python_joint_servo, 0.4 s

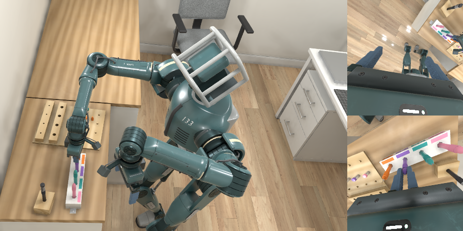R joints 93 26 -101 89 -87 81 93, 490 -95 135, 0 0 -100, 52 86 0, 12. L joints 148 38 -126 84 -48 101 -145, 439 254 451, 0 0 -100, 0 -100 0, 110. Torso joints 402. Base. Camera 734 791 1428, -41 -55 -72, -89 42 19
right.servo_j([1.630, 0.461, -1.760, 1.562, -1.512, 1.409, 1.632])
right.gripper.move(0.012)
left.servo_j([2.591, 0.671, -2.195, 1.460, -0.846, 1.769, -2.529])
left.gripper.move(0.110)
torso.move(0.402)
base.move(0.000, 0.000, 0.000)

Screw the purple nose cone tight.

right.servo_j([1.630, 0.463, -1.762, 1.564, -1.514, 1.403, 2.620])
right.gripper.move(0.000)
left.servo_j([2.590, 0.670, -2.195, 1.460, -0.846, 1.768, -2.529])
